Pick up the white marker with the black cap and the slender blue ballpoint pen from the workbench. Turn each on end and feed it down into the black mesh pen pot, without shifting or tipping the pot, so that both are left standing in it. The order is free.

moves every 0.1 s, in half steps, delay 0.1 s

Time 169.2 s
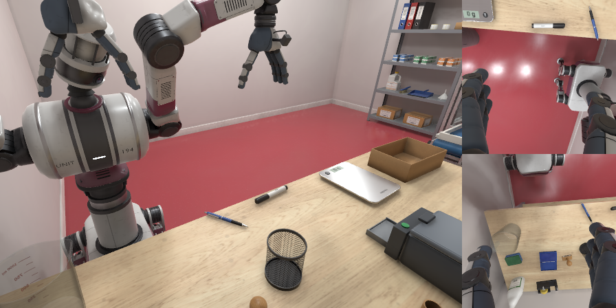C526 R432519369500600500585500552126t500425645i523574647m500574647r477574647e361497372 L522533446500600500415500448126t500576645i523426647m500426647r477426647e454504418

hold
R499492503 L499494503e489484516
R495476509497500499500e493476525 L497478508497500499500e472454545
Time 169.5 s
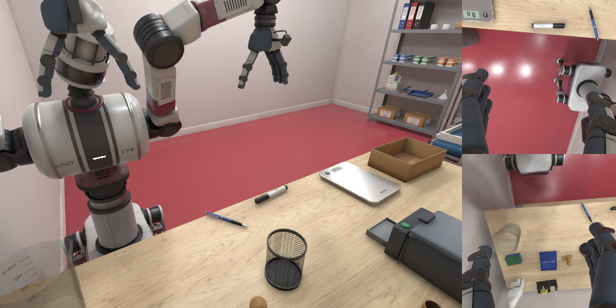C526 R432519369500600500585500552126t500425645i523574647m500574647r477574647e362497372 L522533446500600500415500448126t500576645i523426647m500426647r477426647e454504418

R492458512e491456545 L494458511e462428569
R492444512e496446556 L492446512e464420577
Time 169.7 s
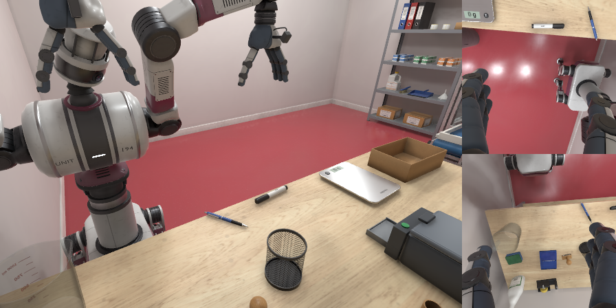C526 R432516370500600499585500552126t500425645i523574647m500574647r477574647e361495374 L522530447500600499415500448126t500576645i523426647m500426647r477426647e451500422

R498442505499500498500e508450553 L497442503499500498500e472422576
R505450496e511460541 L502450495e481434563
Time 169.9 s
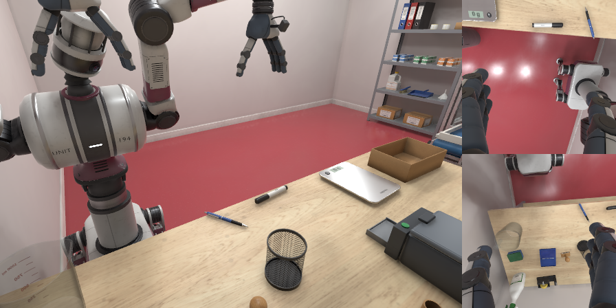C526 R431509372501600498585500552126t500425645i523574647m500574647r477574647e361489380 L521523449501600498415500448126t500576645i523426647m500426647r477426647e447491431

R504460494e513464529 L504458494e488444549
R500462496e512466528 L501462497e494448542
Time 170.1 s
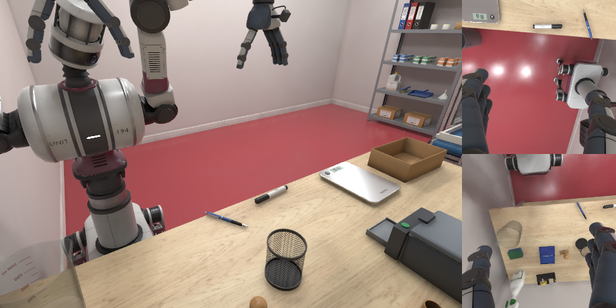C526 R431504371501600499585500552126t500425645i523574647m500574647r477574647e362485385 L521518448501600499415500448126t500576645i523426647m500426647r477426647e445484438

R501464497e512468523 L502462499500500500500e497452538
R505466496501500502500e515472520 L503464497e499452538
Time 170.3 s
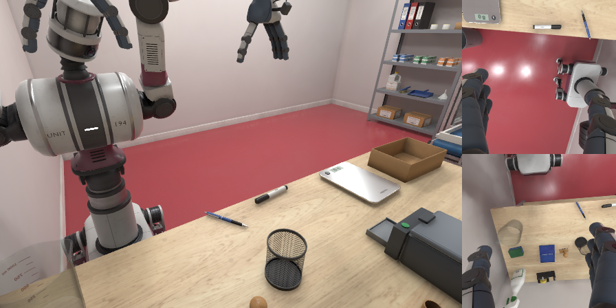C526 R431500371501600499585500552126t500425645i523574647m500574647r477574647e363481388 L521514448501600499415500448126t500576645i523426647m500426647r477426647e444479442

R505468491e516470517 L506468493501500502500e500450539
R505476491e509466516 L503474492e501450537
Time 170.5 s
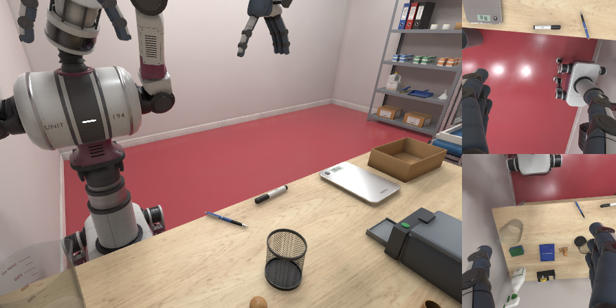C526 R432496370500600499585500552126t500425645i523574647m500574647r477574647e365478390 L522510447501600499415500448126t500576645i523426647m500426647r477426647e444474446

R504490494500500500500e505474511 L502488495503500501500e500464530
Re503490507 L502498495e501482517
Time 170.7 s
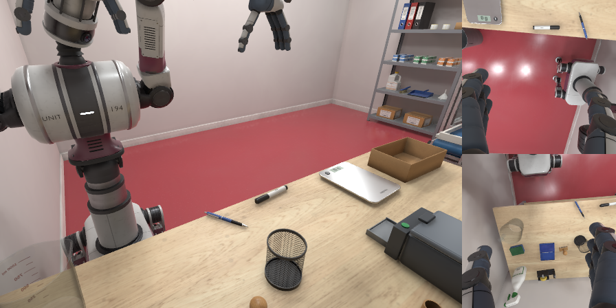C526 R432494370500600499585500552126t500425645i523574647m500574647r477574647e366475391 L522507447500600499415500448126t500576645i523426647m500426647r477426647e445468450

hold
R501500497500500500500
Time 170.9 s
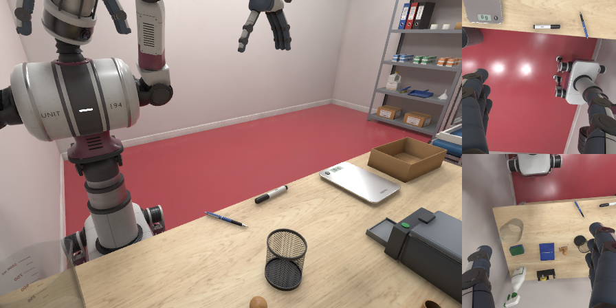C526 R432495369500600500585500552126t500425645i523574647m500574647r477574647e366474392 L522508446500600501415500448126t500576645i523426647m500426647r477426647e445466452

hold
hold
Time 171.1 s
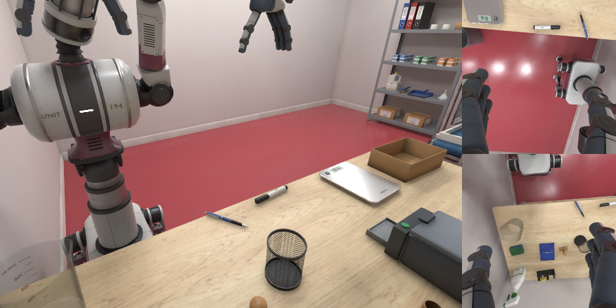C526 R433495369500600500585500552126t500425645i523574647m500574647r477574647e366474392 L522508446500600501415500448126t500576645i523426647m500426647r477426647e445466452

Li500499500r500499500
Li500494497r500494497
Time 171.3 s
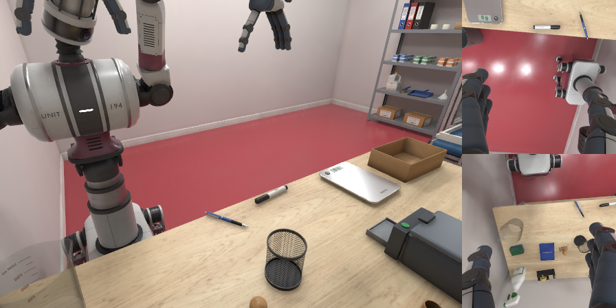C526 R432495369500600500585500552126t500425645i523574647m500574647r477574647e366474392 L522508446500600500415500448126t500576645i523426647m500426647r477426647e445466452

Li500484492r500484492
Li500480489r500480489
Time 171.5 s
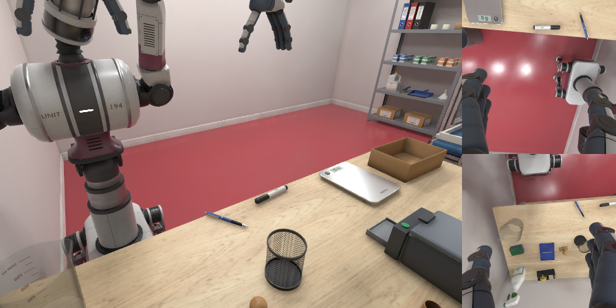C526 R432495369500600500585500552126t500425645i523574647m500574647r477574647e366474392 L522508446500600500415500448126t500576645i523423645m500426647r477423645e445466452

hold
Li500487491r500487491
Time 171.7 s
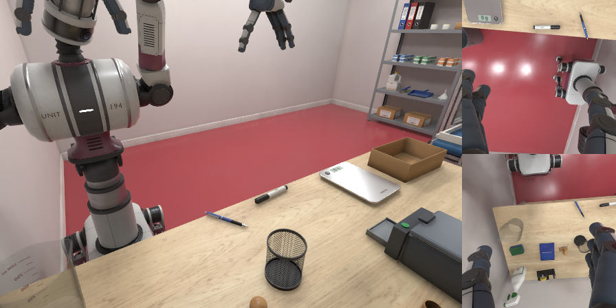C526 R432495369500600500585500552126t500425645i523574647m500574647r477574647e366474392 L522508446500600500415500448126t500576645i523410639m500426647r477410639e445466452

Li500490492r500490492
hold
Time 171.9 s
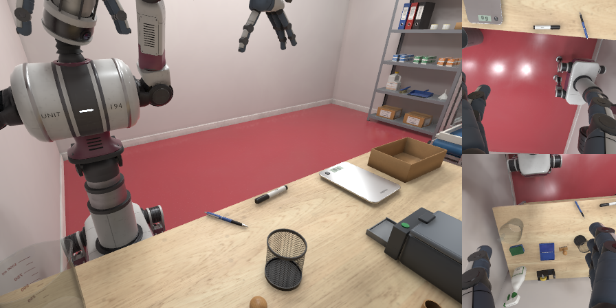C526 R432495369500600500585500552126t500425645i523574647m500574647r477574647e366474392 L522508446500600500415500448126t500576645i523403634m500426647r477403634e445466452

hold
L499514487500512500500t500494500m500506500e497504484
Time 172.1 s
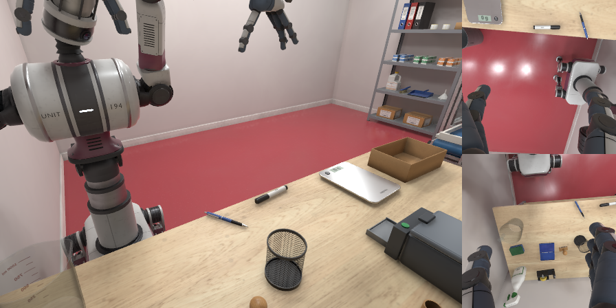C526 R432495369500600500585500552126t500425645i523574647m500574647r477574647e366474392 L522508446500600500415500448126t500576645i523399630m500426647r477399630e445466452

L500530470500526500500t500488500m500512500e494510470
L499550452502538499500m500512500e493512468
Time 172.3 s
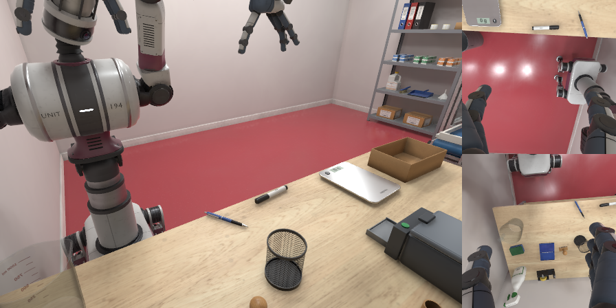C526 R432494369500600499585500552126t500425645i523574647m500574647r477574647e366474392 L522510445500600500412500453125t500573645i523398629m500429647r477398629e444467451

L498566444502546499500t500490499m500511499e491510475
L498576444502548499500t500492500m500511500e494510476
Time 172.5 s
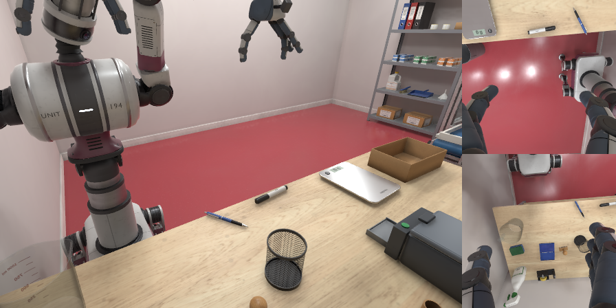C526 R432495369500600500585500552126t500425645i523574647m500574647r477574647e366474392 L522515439500600501406501466109t500565645i523398629m500438647r477398629e444468447

L499578448502546499500t500493500m500511500
L498582451504544498500t500494500m500512500
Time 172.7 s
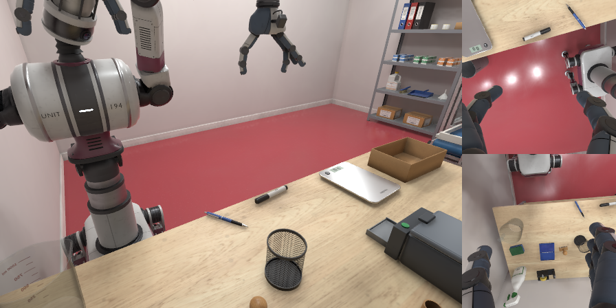C526 R432495369500600500585500552126t500425645i523574647m500574647r477574647e366474392 L522524433501600502401501483099t500561645i523398629m500444647r477398629e443469445

L498584455504542498500t500494500m500512498
L498586460504540498500t500493499m500512493
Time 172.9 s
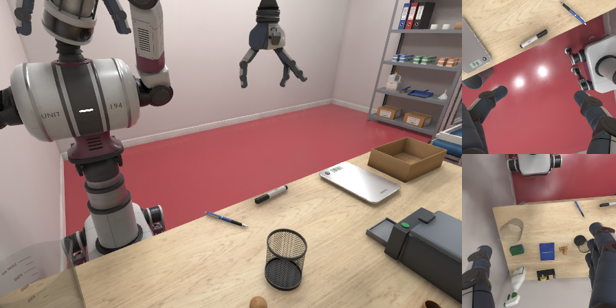C526 R432495369500600500585500552126t500425645i523574647m500574647r477574647e366474392 L522533428501600503400501499088t500558645i523398629m500451647r477398629e443470443

L498588461504538498500t500492500m500513488
L499590463505538496500t500491499m500512486
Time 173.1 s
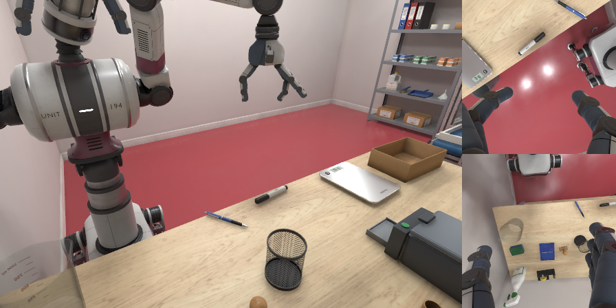C526 R432495369500600500585500552126t500425645i523574647m500574647r477574647e366474392 L522542424502600505401502514076t500554645i523398629m500459643r477398629e444471440

L499590468505538496500t500491497m500511490
L499590472505536496500t500490494m500509495
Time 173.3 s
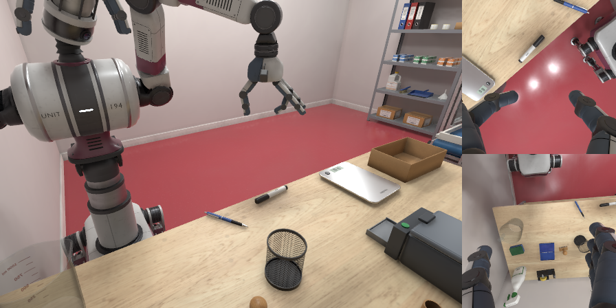C526 R432495369500600500585500552126t500425645i523574647m500574647r477574647e366474392 L522551420504600506404502528064t500550645i523398629m500468634r477398629e445473438

L498590475505534496500t500490491m500503498
L499592477504534494500t500490488m500504500
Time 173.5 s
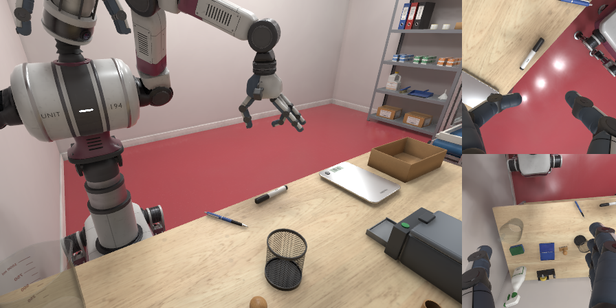C526 R432495369500600500585500552126t500425645i523574647m500574647r477574647e366474392 L522561418506599508408503540053t500543642i523398629m500473631r477398629e446475436

L499594478502534495500t500488489m500502500
L499594483502534495500t500490492
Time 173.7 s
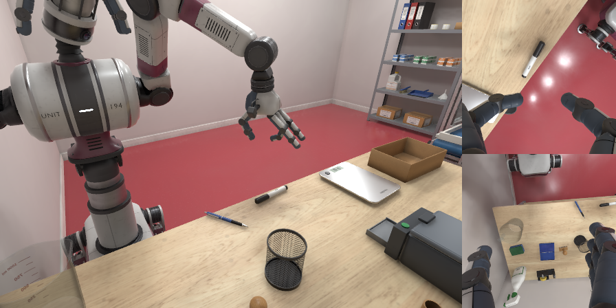C526 R432495369500600500585500552126t500425645i523574647m500574647r477574647e366474392 L522571415509599508414504551045t500536635i523398629m500474631r477398629e448477433

L498594486504532494500t500492496
L499594487503532492500t500504504i500501500m500503499r500501501
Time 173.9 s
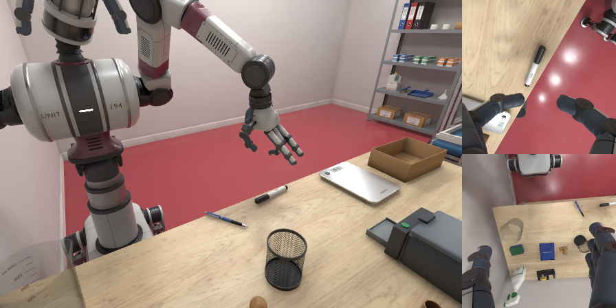C526 R432495369500600500585500552126t500425645i523574647m500574647r477574647e366474392 L522581413512599508421504561037t500530629i523398629m500475631r477398629e451479431

L498592490503532492500t500506503i500500499m500500499r500500499
L499584494502528495500t500498500i500499499r500500499
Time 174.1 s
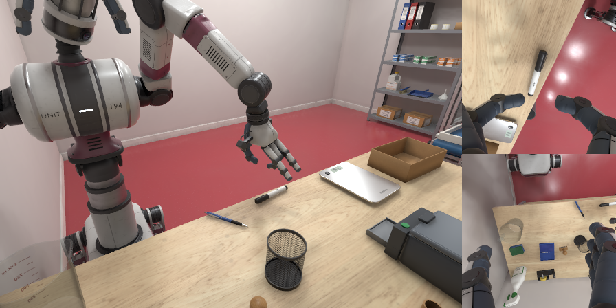C526 R432495369500600500585500552126t500425645i523574647m500574647r477574647e366474392 L522591412516598508429505570037t500530631i523399630m500476631r477398629e454482429

L498574496502524495500m500499500r500499499
L499554498500518496500i500500501
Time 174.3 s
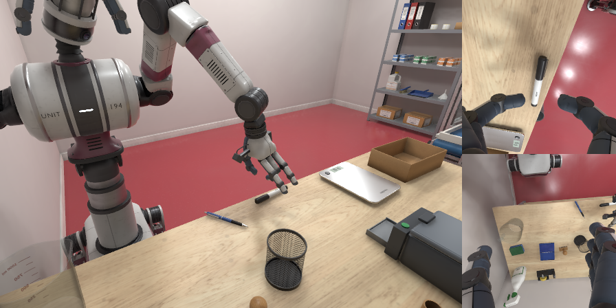C526 R432495369500600500585500552126t500425645i523574647m500574647r477574647e366474392 L522599411518598507436506577038t500531631i523397629m500475630r477398629e457485427

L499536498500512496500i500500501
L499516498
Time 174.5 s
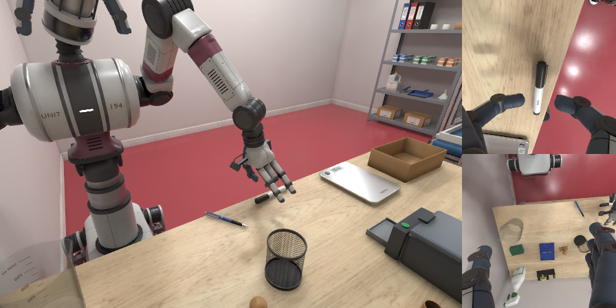C526 R432495369500600500585500552126t500425645i523574647m500574647r477574647e366474392 L522605411520598507441507581035t500528630i523397629m500475630r477397628e460488426

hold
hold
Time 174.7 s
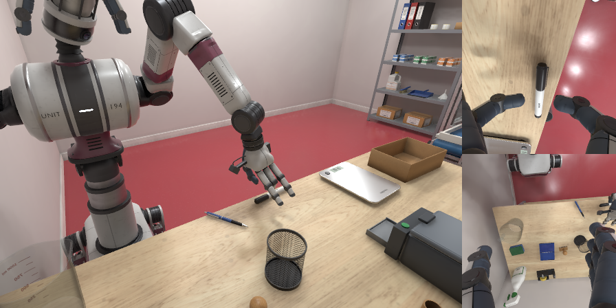C526 R432495369500600500585500552126t500425645i523574647m500574647r477574647e366474392 L521606411521598506443507582034t500527629i523398630m500475630r477397629e461489425

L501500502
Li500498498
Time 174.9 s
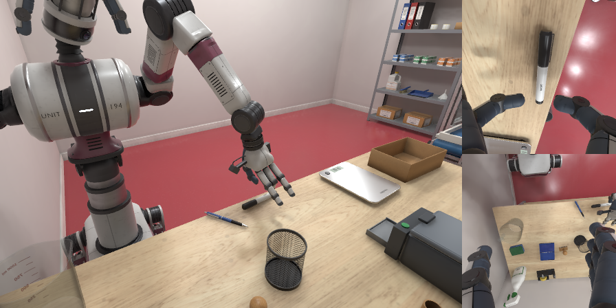C526 R432495369500600500585500552126t500425645i523574647m500574647r477574647e366474392 L521606411521598506443507582034t500527629i523399631m500475630r477397629e461489425

L497500499
L487500490
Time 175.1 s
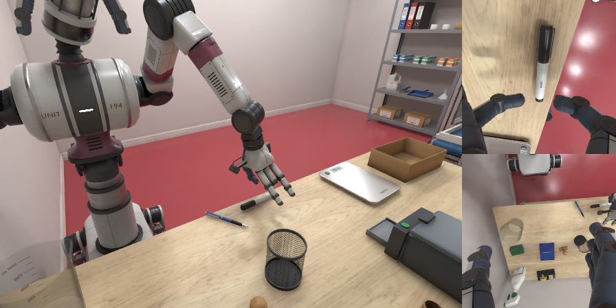C526 R432495369500600500585500552126t500425645i523574647m500574647r477574647e366474392 L522606411521598506442507582034t500527629i523399631m500475630r477397629e461489425

L474504481
L458514468
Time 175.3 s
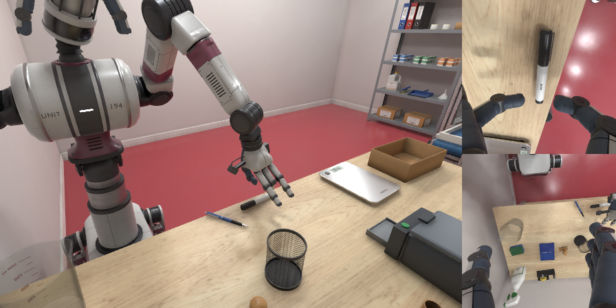C526 R432495369500600500585500552126t500425645i523574647m500574647r477574647e366474392 L520606410521598506442507581034t500527629i523399631m500475630r477397629e460489425

L449524463
L462530473
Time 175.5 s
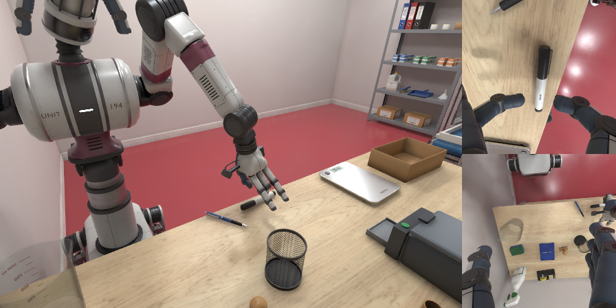C526 R432495369500600500585500552126t500425645i523574647m500574647r477574647e366474392 L515608406521598507442507581034t500527629i523399631m500475630r477397629e457489422

L480532485500498500500
L496536495
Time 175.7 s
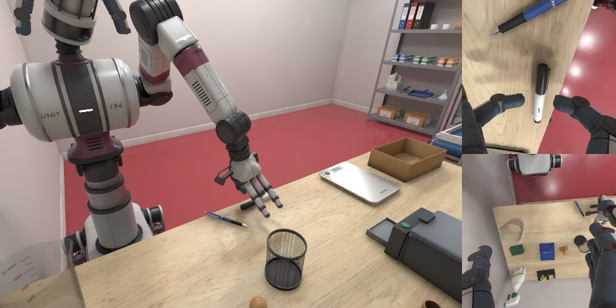C526 R432495369500600500585500552126t500425645i523574647m500574647r477574647e366474392 L511611404521598507442507581034t500527629i523399631m500475630r477397629e454491420

L499538498
L500534500
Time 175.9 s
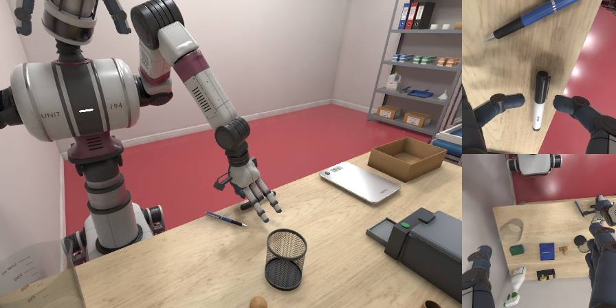C526 R432495369500600500585500552126t500425645i523574647m500574647r477574647e366474392 L511615404521598507442507581034t500527629i523399631m500475630r477397629e455494418

L500526500t500496500i500498498m500504501
L500516500t500495500
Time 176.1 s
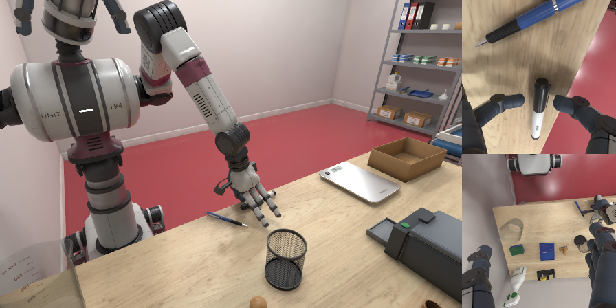C526 R432495369500600500585500552126t500425645i523574647m500574647r477574647e366474392 L511619403521598507442507581034t500527629i523399631m500475630r477397629e456496417

L500508500m500505500
L500504500t500496500i500498498m500505500
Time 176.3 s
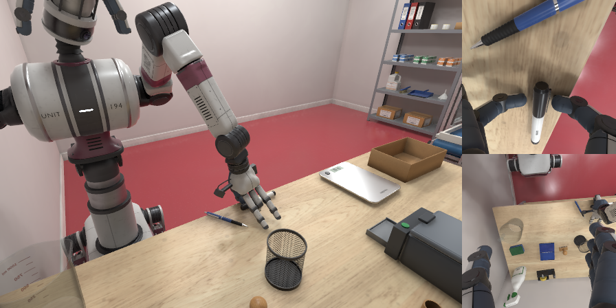C526 R432495369500600500585500552126t500425645i523574647m500574647r477574647e366474392 L511620403521598507442507581028t500524629i523399631m500478631r477397629e457497416

Lm500505500
Lm500505500
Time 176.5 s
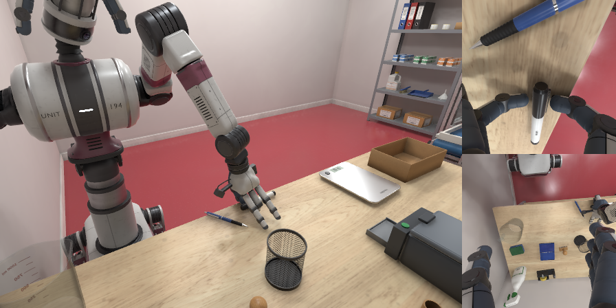C526 R432494369500600500585500552126t500425645i523574647m500574647r477574647e366474392 L511620403521598507442507581024t500522629i523400631m500481631r477397629e458497416

Lt500497500m500505500
Lt500497500m500505500
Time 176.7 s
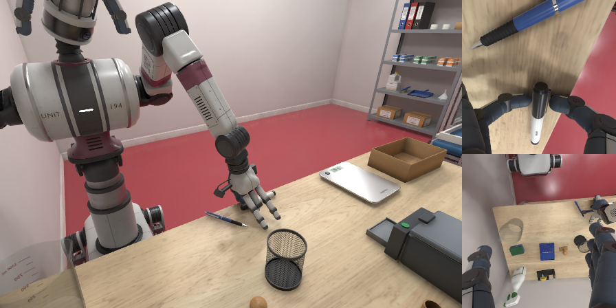C526 R432495369500600500585500552126t500425645i523574647m500574647r477574647e366474392 L511620403521598507442507581020t500521629i523400632m500483631r477397629e458497416

Lt500496500m500505500
Lt500500499m500503498r500501501
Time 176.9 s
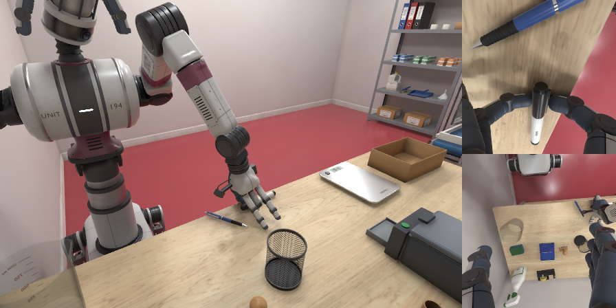C526 R432495369500600500585500552126t500425645i523574647m500574647r477574647e366474392 L511620403521598507442507581017t500520629i523400632m500485631r477397629e458497416

Lt500498498i500500499m500506496r500504504
L500500500t500496497i500503503m500510493r500506505
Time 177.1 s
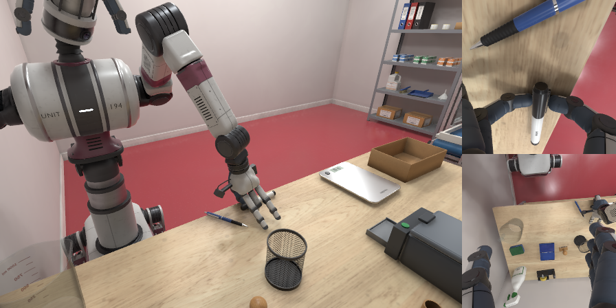C526 R432495369500600500585500552126t500425645i523574647m500574647r477574647e366474392 L511620403521598507442507581016t500520629i523400632m500486631r477397629e458497416

L500494500t500495498i500506505m500509495r500506505
L500484500i500506505m500508496r500506505
